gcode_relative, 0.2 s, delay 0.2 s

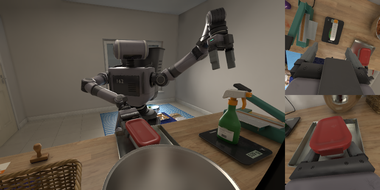R 499 257 51, 54 71 -45, 80 -60 -1, 79. L 328 588 333, 19 23 -95, 77 -64 0, 93. Camera 989 504 358, -89 -39 -25, -40 92 -2

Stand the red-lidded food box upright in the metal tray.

T1 G91 G1 X-0.1 Y-0.3 Z-8.2 A0.0 B0.0 C0.0 S73.1
